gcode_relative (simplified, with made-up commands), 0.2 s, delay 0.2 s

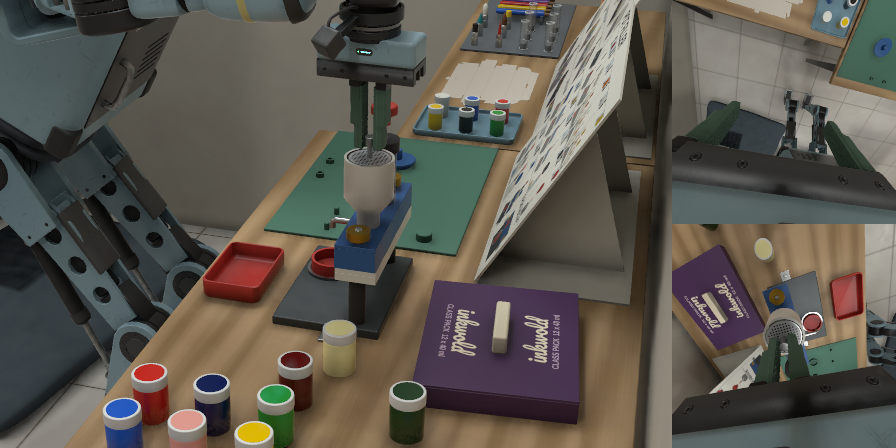R 580 -508 227, 1 0 -100, -100 9 -1, 11. L 353 238 357, 0 0 -100, 0 -100 0, 110. Camera 849 -1649 703, -23 86 -45, 96 26 1

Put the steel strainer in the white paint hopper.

T1 G91 G1 X0.0 Y0.2 Z-11.9 A0.0 B0.0 C0.0 S7.7
